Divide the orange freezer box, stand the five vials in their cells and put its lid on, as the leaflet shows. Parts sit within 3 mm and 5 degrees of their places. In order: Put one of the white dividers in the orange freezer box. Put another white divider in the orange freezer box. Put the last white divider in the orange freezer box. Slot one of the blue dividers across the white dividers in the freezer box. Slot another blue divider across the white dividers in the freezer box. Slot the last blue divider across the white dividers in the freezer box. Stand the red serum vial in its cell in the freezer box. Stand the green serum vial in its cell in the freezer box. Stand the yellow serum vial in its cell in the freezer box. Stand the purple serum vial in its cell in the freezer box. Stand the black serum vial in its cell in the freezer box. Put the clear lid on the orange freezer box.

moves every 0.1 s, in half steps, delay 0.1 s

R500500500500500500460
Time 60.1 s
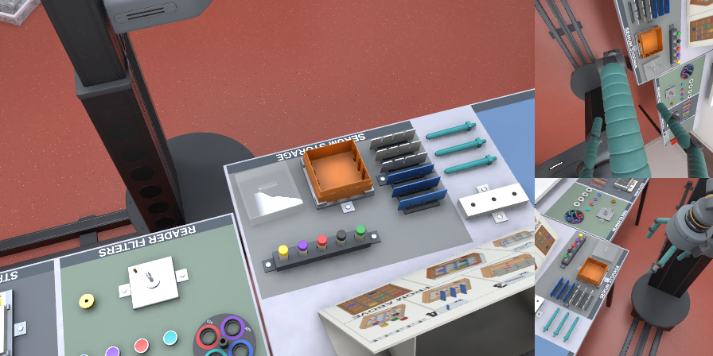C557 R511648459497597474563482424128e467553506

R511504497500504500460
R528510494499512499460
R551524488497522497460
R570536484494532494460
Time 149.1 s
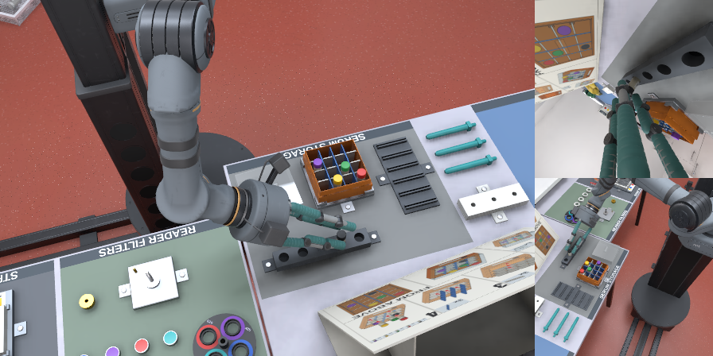C557 R523713361582557507443582495030e465620387

R500500500
hold
hold
hold
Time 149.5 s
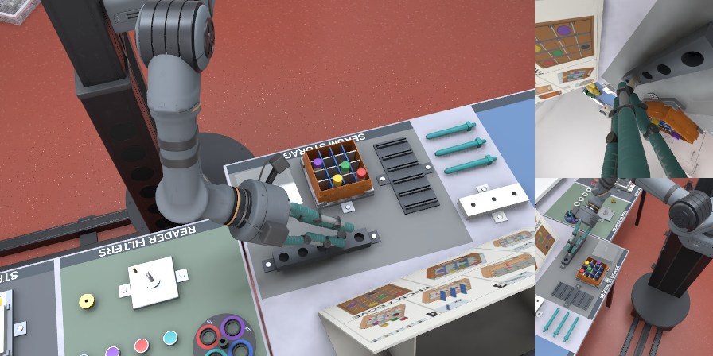C557 R523713361582557507443582495021e465620387

hold
R500484500
R500464500
R500440500e503452514
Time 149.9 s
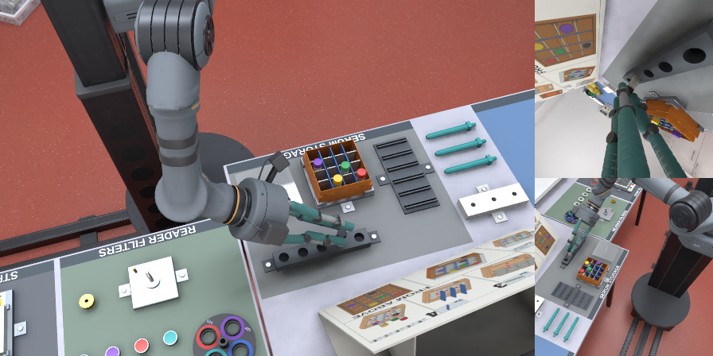C557 R523710361582557507443582495021e465619387

R500428506
R501436531
R501458562
R503478583e504462554
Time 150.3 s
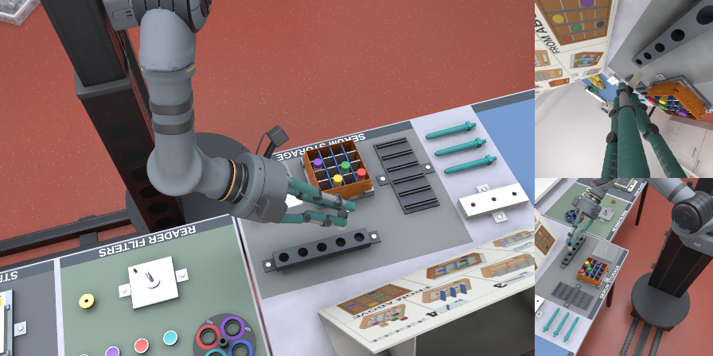C557 R523697365581558506443582495021e466607392

R504494595
R504500600
R504502598
R504504598500498500500
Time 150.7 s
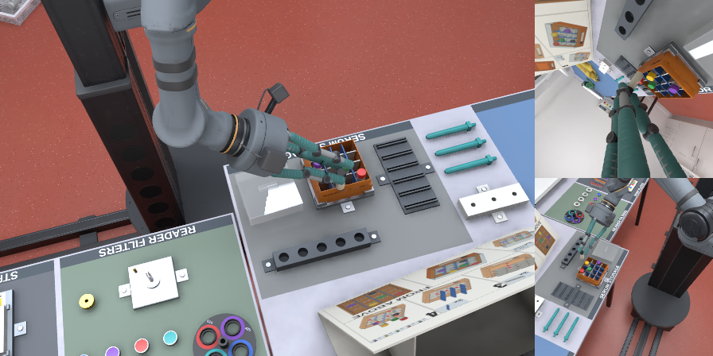C557 R523696385582557506443582495021e466600403

R502504596
R502506585e497492541
R500510566
R501518540
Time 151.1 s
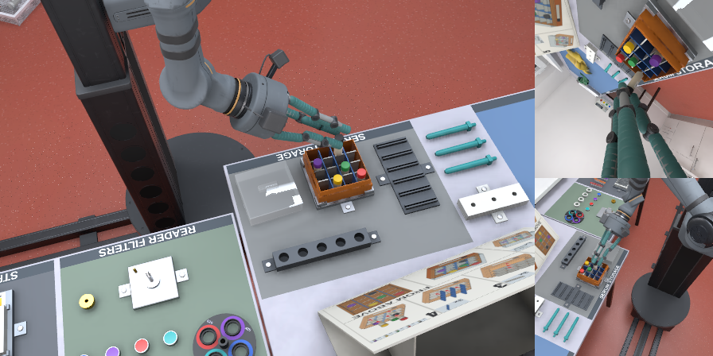C557 R523697404582558505443582494021e465597412

R502522516
R502516504
hold
hold
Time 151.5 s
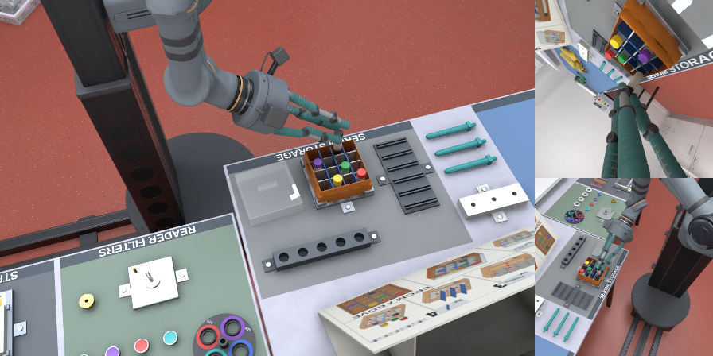C557 R524700408582557506443582494021e465599413

hold
hold
R499502499
R499504499
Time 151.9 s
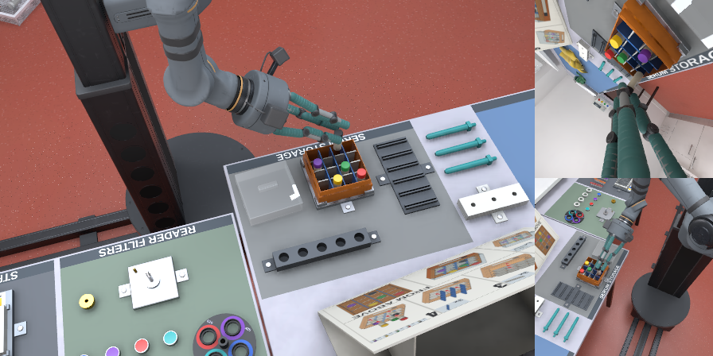C557 R524700408582558506443582494021e465599413

R500508500
R500510500
R500512500
R500512500
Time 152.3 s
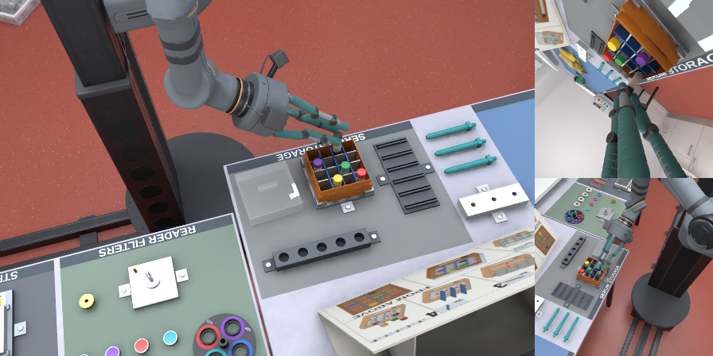C557 R523702408582558506443582494021e465601413

R500512500
R500512500
R500512500
R500510500
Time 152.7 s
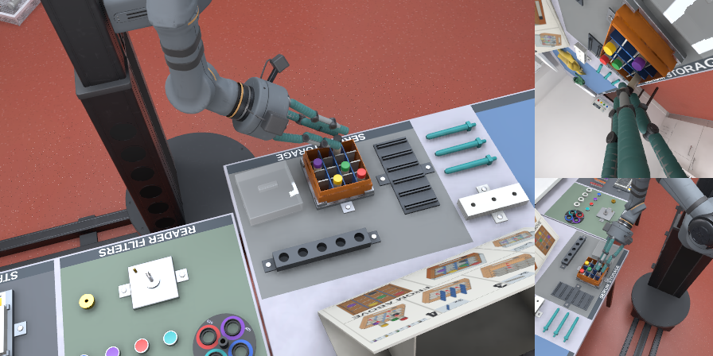C557 R523705408582557506443582494021e464603412

R500510500
R500512500
R500512500
R500512500
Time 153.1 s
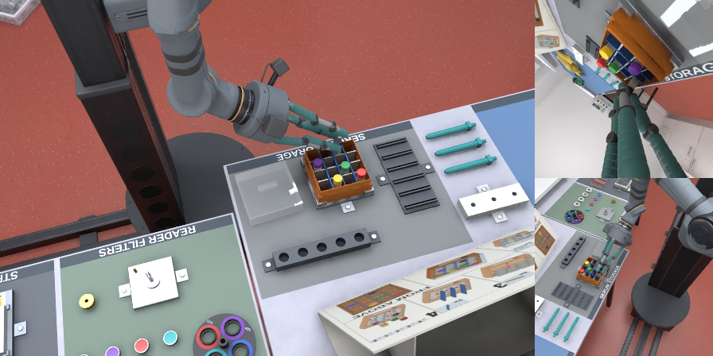C557 R523707408582558506443582494021e464606411

R500512500
R500512500
R500510500
R500508500500500500506
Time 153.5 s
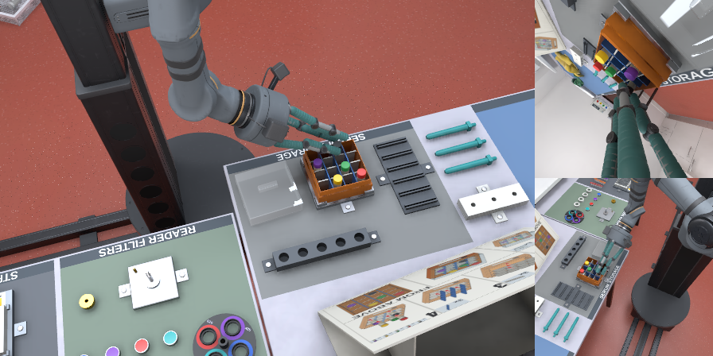C557 R524710408582557506443582494021e464608410

hold
hold
R500500500
hold
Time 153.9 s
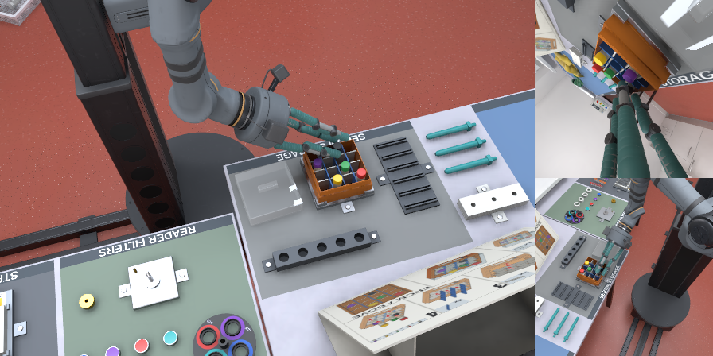C557 R524710408582557506443582494027e464609410

hold
hold
R491478497500498500493
R477460492
R447466477499494501500
